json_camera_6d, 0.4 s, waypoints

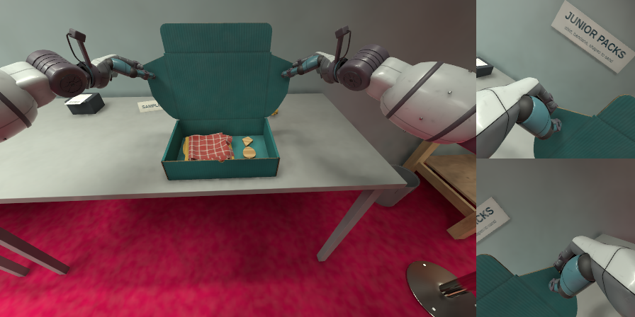R 178 -308 664, -82 4 58, 43 -62 66, 7, tips 21 44 153, 30 71 155, 6 72 155. L -309 -292 646, 78 -2 63, 51 60 -62, 1, tips 22 -49 152, 30 -68 153, 6 -72 154. Base. Head -5 42. Camera 491, 0 -74 -67
{"right": {"position": [0.178, -0.308, 0.664], "rotation": [-0.380, -0.785, -0.489, 0.435, -0.618, 0.655], "gripper": 0.007, "thumb": [0.021, 0.044, 0.153], "index": [0.030, 0.071, 0.155], "middle": [0.006, 0.072, 0.155]}, "left": {"position": [-0.309, -0.292, 0.646], "rotation": [0.364, -0.800, -0.477, 0.509, 0.600, -0.617], "gripper": 0.001, "thumb": [0.022, -0.049, 0.152], "index": [0.030, -0.068, 0.153], "middle": [0.006, -0.072, 0.154]}, "base": [0.000, 0.000, 0.000], "head": [-0.089, 0.734]}

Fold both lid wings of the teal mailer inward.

{"right": {"position": [0.177, -0.306, 0.662], "rotation": [-0.370, -0.799, -0.473, 0.485, -0.601, 0.636], "gripper": 0.006, "thumb": [0.021, 0.045, 0.153], "index": [0.030, 0.071, 0.155], "middle": [0.006, 0.070, 0.154]}, "left": {"position": [-0.309, -0.289, 0.644], "rotation": [0.354, -0.812, -0.463, 0.553, 0.581, -0.597], "gripper": 0.000, "thumb": [0.023, -0.052, 0.151], "index": [0.029, -0.067, 0.152], "middle": [0.006, -0.070, 0.153]}, "base": [0.000, 0.000, 0.000], "head": [-0.090, 0.732]}
